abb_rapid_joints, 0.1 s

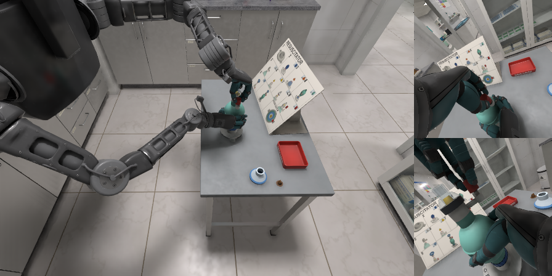R joints 40 3 -74 74 -25 -37 146, 580 211 117, 31 86 -40, 94 -33 0, 86, tips 15 -5 124, 21 98 127, 4 94 126, -12 93 122. L joints 86 37 -91 101 50 -94 101, 589 165 240, 0 -1 -100, -80 -60 0, 12, tips 15 -32 124, 24 -60 125, 5 -59 125, -11 -43 55. Torso joints 362. Base. Camera 587 -448 748, -12 61 -78, 98 20 0
T_ROB_R: MoveAbsJ [40.4,3.3,-74.1,74.1,-24.6,-36.6,146.5], vmax, fine, tool0;
T_ROB_R: g_MoveTo 86.0;
T_ROB_R: Set_thumb [15.1,-5.2,124.5];
T_ROB_R: Set_index [21.0,98.0,126.6];
T_ROB_R: Set_middle [4.3,93.7,126.4];
T_ROB_R: Set_ring [-12.2,92.6,122.5];
T_ROB_L: MoveAbsJ [86.0,37.0,-91.2,101.3,50.0,-94.1,101.1], vmax, fine, tool0;
T_ROB_L: g_MoveTo 12.0;
T_ROB_L: Set_thumb [15.5,-32.4,124.4];
T_ROB_L: Set_index [23.7,-59.8,125.3];
T_ROB_L: Set_middle [5.4,-59.1,125.4];
T_ROB_L: Set_ring [-10.7,-43.5,55.4];
Set_torso [362.3];
Set_base [0.0,0.0,0.0];

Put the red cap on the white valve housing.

T_ROB_R: MoveAbsJ [40.4,3.2,-74.1,73.9,-24.7,-36.6,146.5], vmax, fine, tool0;
T_ROB_R: g_MoveTo 71.4;
T_ROB_R: Set_thumb [14.0,17.2,126.5];
T_ROB_R: Set_index [20.6,92.9,127.7];
T_ROB_R: Set_middle [3.9,84.2,125.4];
T_ROB_R: Set_ring [-12.4,89.1,123.0];
T_ROB_L: MoveAbsJ [85.4,37.0,-91.5,101.2,49.4,-93.7,101.4], vmax, fine, tool0;
T_ROB_L: g_MoveTo 0.0;
T_ROB_L: Set_thumb [15.9,-50.4,118.4];
T_ROB_L: Set_index [22.2,-51.7,122.8];
T_ROB_L: Set_middle [5.3,-49.8,120.9];
T_ROB_L: Set_ring [-10.8,-43.6,55.4];
Set_base [0.0,0.1,0.0];
